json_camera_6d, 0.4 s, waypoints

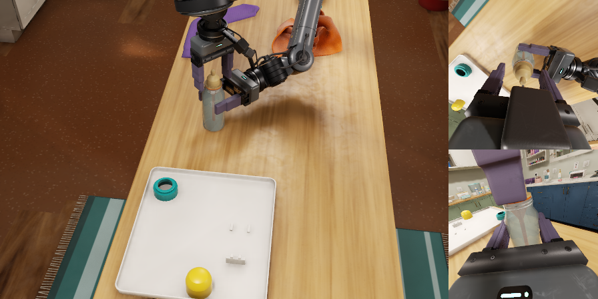R -33 -122 1358, -79 42 -44, -61 -56 56, 58. L -28 -175 1312, 0 72 70, 79 -42 44, 74. Camera 947, 0 -71 -70
{"right": {"position": [-0.033, -0.122, 1.358], "rotation": [0.006, -0.715, -0.699, -0.612, -0.555, 0.563], "gripper": 0.058}, "left": {"position": [-0.028, -0.175, 1.312], "rotation": [-0.611, -0.554, 0.565, 0.792, -0.423, 0.440], "gripper": 0.074}}

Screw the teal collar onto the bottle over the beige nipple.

{"right": {"position": [-0.033, -0.122, 1.357], "rotation": [0.006, -0.715, -0.699, -0.612, -0.556, 0.563], "gripper": 0.052}, "left": {"position": [-0.028, -0.186, 1.299], "rotation": [-0.617, -0.551, 0.562, 0.787, -0.428, 0.445], "gripper": 0.074}}
